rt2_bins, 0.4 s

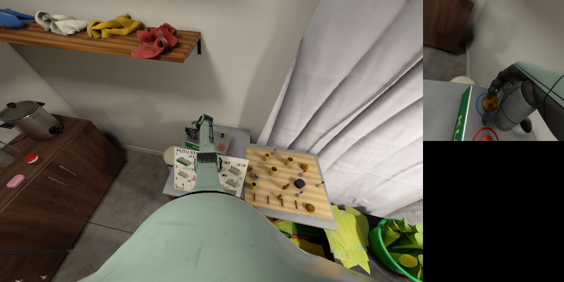R 789 106 881, 0 0 -100, 74 68 1, 45, tips 19 24 148, 31 88 150, 8 87 150, -13 49 79. Base. Camera 103 30 1727, 60 -6 -80, -7 -100 2

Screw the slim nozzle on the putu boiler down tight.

0 129 128 128 128 128 125 183 128 133 128 128 121 128 128 122 128 128 128 128 128 128 128
